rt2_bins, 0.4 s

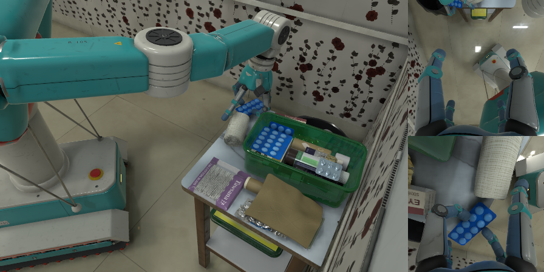R 640 -118 493, -18 -10 -98, -47 88 0, 31, tips 0 -22 110, 84 0 118, 0 23 110, -82 0 118. L 418 -27 813, 0 0 -100, 0 -100 0, 126, tips 0 73 123, 73 0 123, 0 -73 123, -73 0 123. Camera 423 -684 1027, 12 67 -73, 98 -19 -2

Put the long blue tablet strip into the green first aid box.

0 129 129 178 131 128 175 196 128 128 128 129 128 128 128 130 129 125 128 127 128 128 128 128 128 128 0 128 128 128 128 128 128 128 128 128 128 128 128
